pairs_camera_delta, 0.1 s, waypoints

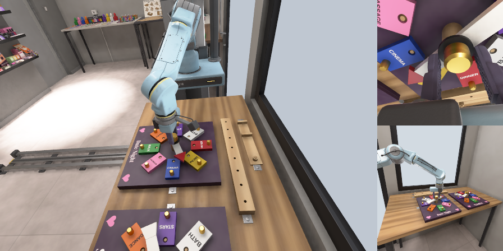R -58 50 604, 11 78 62, 21 -63 75, 38. Base. Camera 471, -10 -78 -62

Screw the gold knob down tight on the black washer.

position x=+5 y=+0 z=-1 rotation rx=-1.8 ry=-12.2 rz=-9.6 grip=-1 | base forward=+0 left=+1 turn_left=+0.0
